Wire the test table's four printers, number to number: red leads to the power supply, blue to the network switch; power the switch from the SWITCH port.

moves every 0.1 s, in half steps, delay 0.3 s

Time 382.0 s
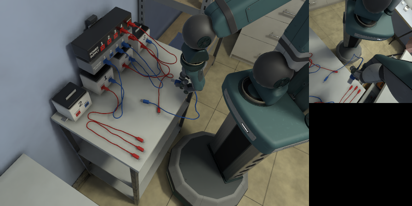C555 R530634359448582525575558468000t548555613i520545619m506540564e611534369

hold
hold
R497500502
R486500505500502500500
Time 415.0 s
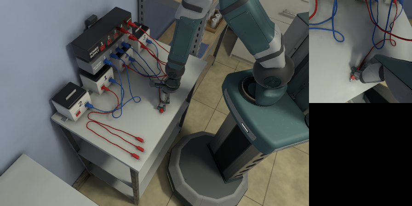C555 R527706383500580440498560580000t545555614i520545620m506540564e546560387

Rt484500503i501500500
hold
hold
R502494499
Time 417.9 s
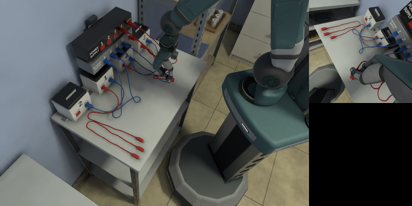C555 R530662397558581494419558510000t545552614i521546621m506540564e579538378

R492464499504396499500
R492468496504396499500
R497470492504398499500
R498470494504400499500
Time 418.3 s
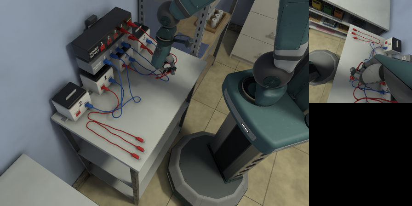C555 R527653399546581536433558454000t545552614i521546621m506540564e584537374

R499470496504402499500
R497472500504404499500
R489474508504406499500
R474476519506408501500
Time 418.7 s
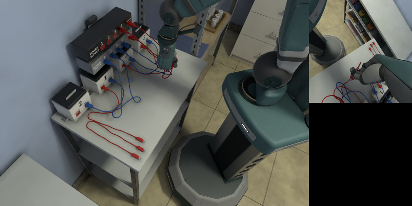C555 R525646399509580560479560423000t545552614i521546621m506540564e590535371

R462478530506414501500
R454482536506422498500
R445490543504442499500
R437502546503462500500
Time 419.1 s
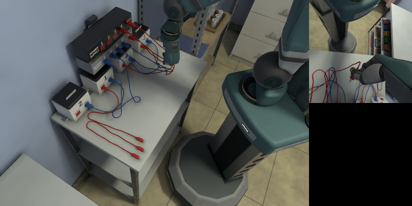C555 R520641401469577556531564429000t545552614i521546621m506540564e596534370

R431510551503478500500
R426516551502486499500
R426518551
R428520550501496502500
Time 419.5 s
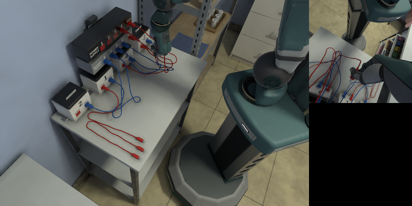C555 R507640409451576543555565447000t545552614i521546621m506540564e588535373

R434518548
R439518545501502502500
R442518540
R447518536
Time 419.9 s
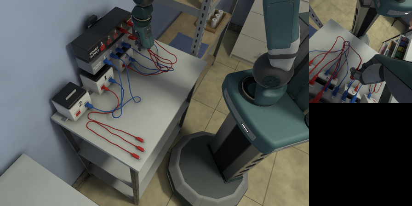C555 R492643419449576540558565451000t545552614i521546621m506540564e573541380

R458512528501502502500
R468506521
R481502511
R492500506
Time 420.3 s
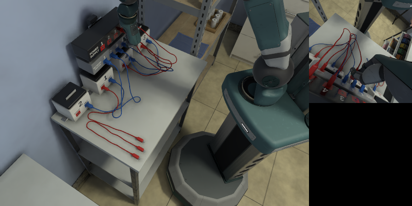C555 R480647427450576541557565450000t545552614i521546621m506540564e561547385

R497500502
hold
hold
R502500499
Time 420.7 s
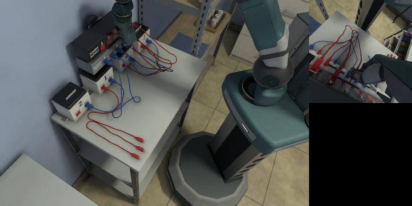C555 R477648429449576542556565450000t545552614i521546621m506540564e557550387

hold
hold
R495500504
R490500507
R487500509
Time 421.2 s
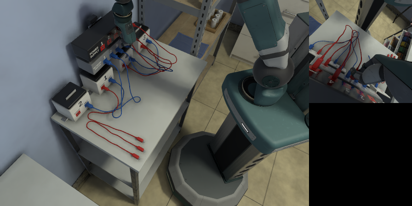C555 R477648429449575542556566450000t545552614i521546621m506540564e557550387

R489500508
R490502507
R488502507
R486502508
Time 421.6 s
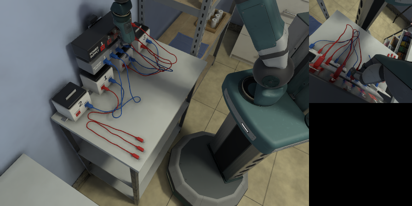C555 R475648430449576542556566450000t545552614i521546621m506540564e556552388

R485502511
R485504511
R485504511
R487506509
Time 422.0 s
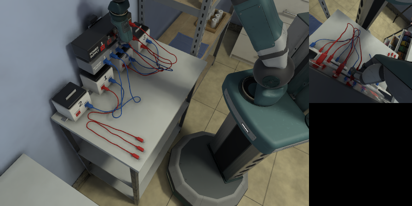C555 R473648431450576542556565449000t545552614i521547621m506540564e554553389

R487504509
hold
hold
hold
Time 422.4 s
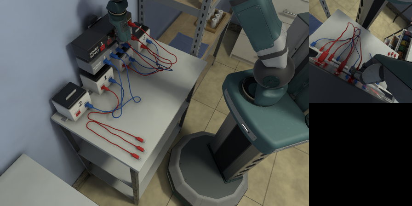C555 R472648432450576542556565449000t545553613i521547621m506540564e553554390

hold
R495504504
R500502500
R502502499
hold
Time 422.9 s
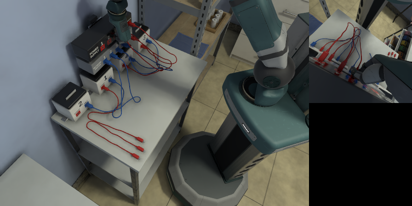C555 R472648432450576542556565449000t545553613i521548621m506540564e553554390

R500500500
hold
hold
Rt511494500i499498499
Rt509491502
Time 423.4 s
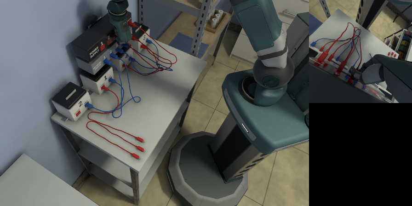C555 R472648432449575542556566450000t545552614i521547621m506540564e554553389

Rt503491505
Rt506499499i500499499
Rt509506494i500499499
Rt509507493
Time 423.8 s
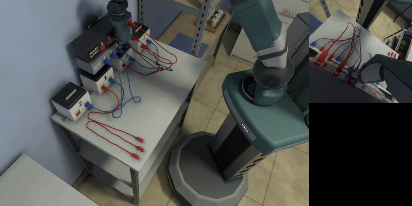C555 R472648432449575542556566450000t553546615i520546620m506540564e554553389

Rt504505495
hold
Ri499499499
hold
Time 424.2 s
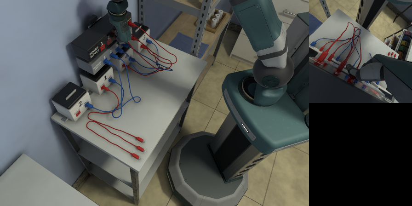C555 R472648432449575542556566450000t562550611i520546620m506540564e554554389

hold
R503498498i500499499
R505494494
R517484485
R528474474499502498500
R545470453498506497500t496501503
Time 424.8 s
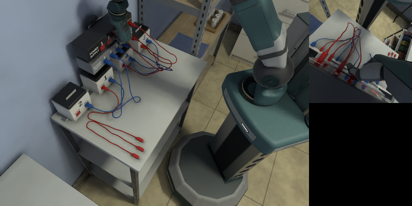C555 R472648432449575542556566450000t562551609i519545619m506540564e554553389

R556472434496514495500t493501504
R564478418495520494500t492502503
R564486411495526494500t494501502
R552500408495538494500
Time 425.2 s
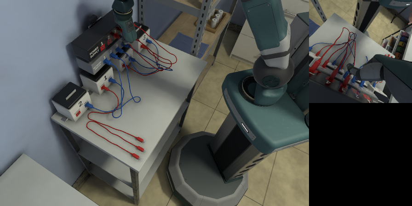C555 R479643425451576542555564447000t560551611i520544618m506540564e560548386

R536512410498550494500
R520526411496560495500t499500500
R509534417499568498500
R505538419499576498500
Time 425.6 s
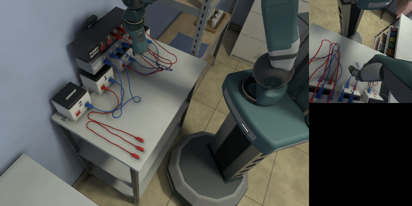C555 R492641407465579550544561434000t552552614i520544618m506540564e570542377

R504538420499578498500
R503538423500580500500
R504540428500580500500
R501544437500584500500
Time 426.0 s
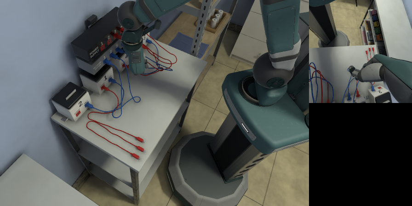C555 R496647393489580559514560421000t552553614i520544618m506540564e568542373

R498550447500586500500
R494554455500590500500
R493558460501592502500
R495558462501592502500
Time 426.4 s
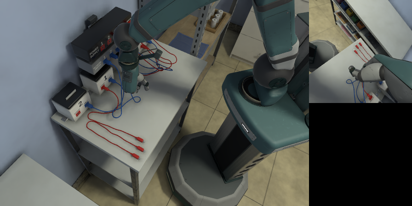C555 R498655378524580555469560427000t551553614i520544618m506540564e563544369

R497558462501592502500
R499560461500592500500
R499564461500592500500
R495574466501590502500
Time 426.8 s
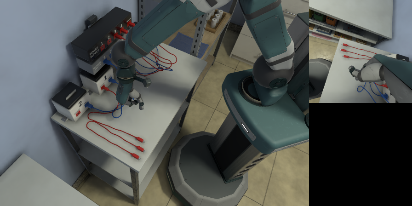C555 R498668367555580525428561466000t551553614i520544618m506540564e555549367

R493582473501586502500
R493582480501568502500
R493576488501548502500
R497558492500526503500
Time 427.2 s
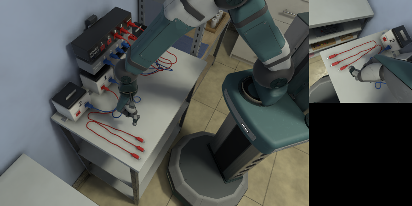C555 R498682358559579487422561517000t551553614i520544618m506540564e548555365

R499540498
R500520500500502500500
R500508500
hold
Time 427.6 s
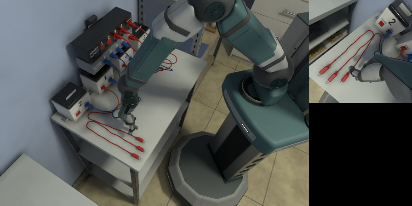C555 R496697355553580471430560539000t551553614i520544618m506540564e540563364

hold
hold
Rt494500502i501501501
Rt504501499
Rt504501499
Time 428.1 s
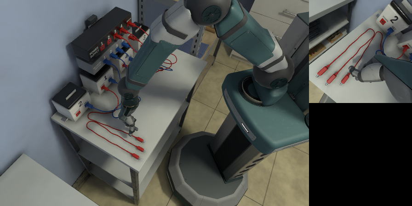C555 R497698355553580470431561539000t551553614i520544618m506540564e538565364

hold
Rt503500498
Rt503500498
Rt503500498
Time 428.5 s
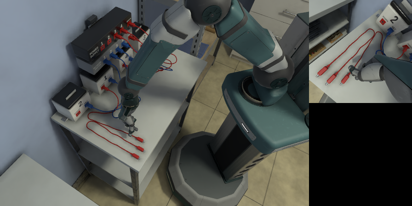C555 R497698355553580470431560539000t554553613i521545619m506540564e538565364

Rt503500499
Rt503500499
hold
hold
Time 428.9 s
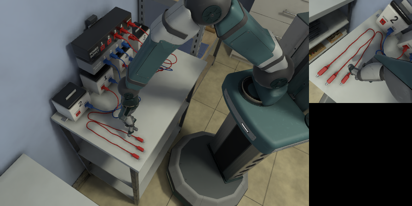C555 R497698355553580470431560539000t557553611i521545619m506540564e538565364

R509506496t499500500
R517512490500502500500t499500500
R527520483500504500500
R531524482
R525528487
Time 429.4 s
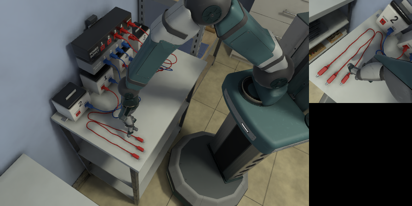C555 R497698355553580470431560539000t559553610i521545619m506540564e538565364

R512526493
R503518498500502500500
R500510500
hold
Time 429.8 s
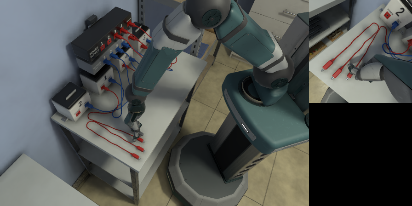C555 R503704351552580469431560541000t559553610i521545619m506540564e537566362

R500500500
hold
hold
Rt480506502
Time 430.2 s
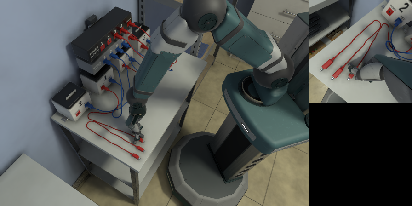C555 R503706351552580469432561541000t559553610i521545619m506540564e536568362

hold
Rt481506501
R503502500500500500500t481508499
Ri500498500
Rt482507499
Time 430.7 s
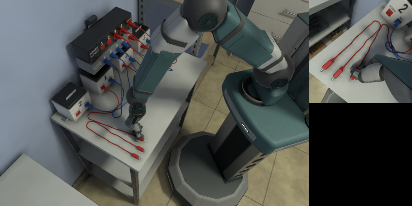C555 R503706351552580469432560541000t547555613i521546620m506540564e536567362

Rt483505500i500496499
Rt484504501
Rt484503501
hold
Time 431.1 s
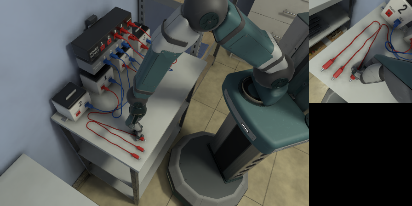C555 R503706351551580469431560541000t545555613i520547621m506540564e536567362

R503504500
hold
hold
R503496500
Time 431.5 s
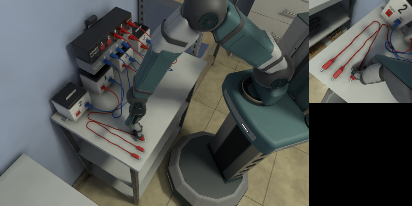C555 R503706351551580469431560541000t544554613i520546621m506540564e536567362

R504488502
R507478510
R509466519
R505450524500492500500
R501442522500484500500
R498454514500486500500
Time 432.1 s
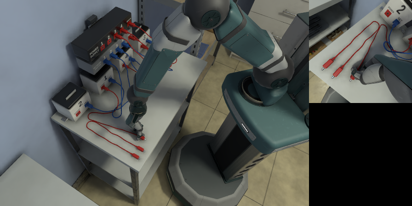C555 R504703352552580469432560541000t544554613i520547621m506540564e538565362

R496474505500492500500
R498490501500496500500
hold
R500500500
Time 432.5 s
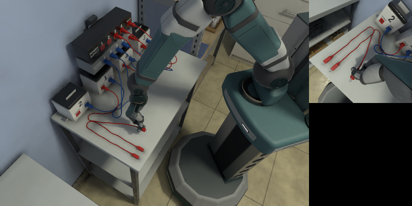C555 R504693356553580473428560536000t544554613i520547621m506540564e544558365

hold
R498498501500498500500
R495490504500488500500
R490478507500474500500
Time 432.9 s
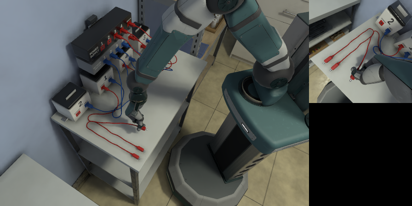C555 R504692356554580474428560535000t544554613i520547621m506540564e545558365

R481458514500452500500
R473440520501432502500
R469428522501418502500
R471426521501412502500
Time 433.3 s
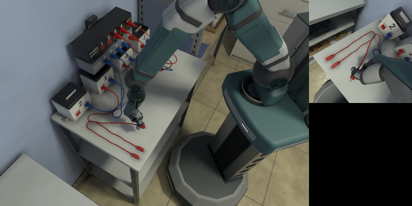C555 R503689357557580481424560525000t544554613i520547621m506540564e545557365

R473430520502410503500
R478436521502410503500
R481444521503410500500
R485450521503410500500
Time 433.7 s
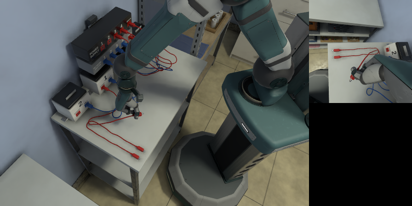C555 R496674363556581516422558479000t544554613i520547621m506540564e550553366

R488454521504410502500
R493454520504410502500
R497454522504410502500
R498454524504412502500
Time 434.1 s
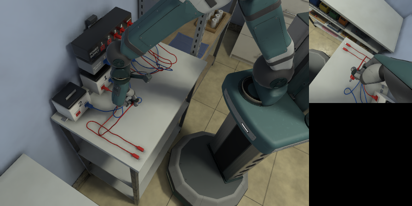C555 R492663368534581547449558437000t544554613i520547621m506540564e555549366

R496458532506414501500
R493462542506418501500
R488466555506422501500
R484470566507426502500
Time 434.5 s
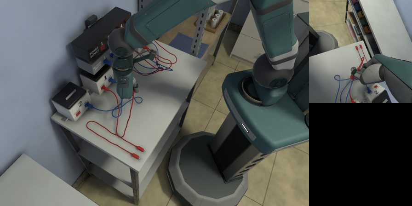C555 R489653373497580560494560420000t544554613i520547621m506540564e561545366

R483474575507428502500
R479478577506434501500
R474486573506448501500
R467496566504462499500
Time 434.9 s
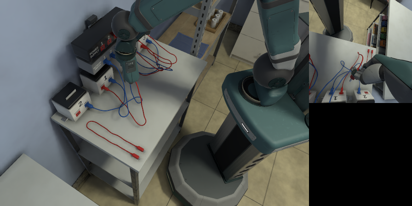C555 R485647385464577552536563431000t544554613i520547621m506540564e566543369

R459506559503478500500
R457514556503488500500
R455516550501494502500
R457512543501496502500
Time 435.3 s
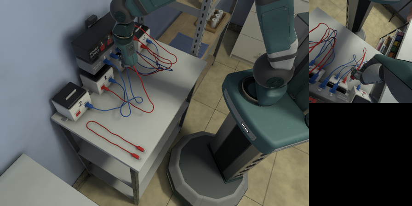C555 R479644399448575540557565450000t544554613i520547621m506540564e565544374

R465508533
R472506523
R481504511
hold
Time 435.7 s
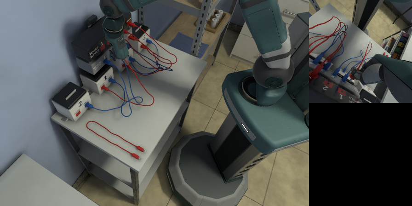C555 R469647408446575538558566453000t544554613i520547621m506540564e556549379

R498500501
hold
hold
hold
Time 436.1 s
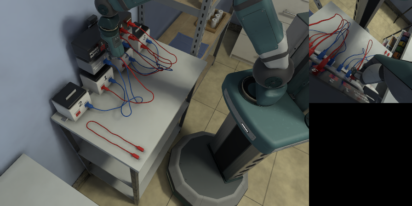C555 R466648410445575538558566453000t544554613i520547621m506540564e553552381

R500500500
R494500505
R489500508500502500500
R487500509
R489500508
R489500508
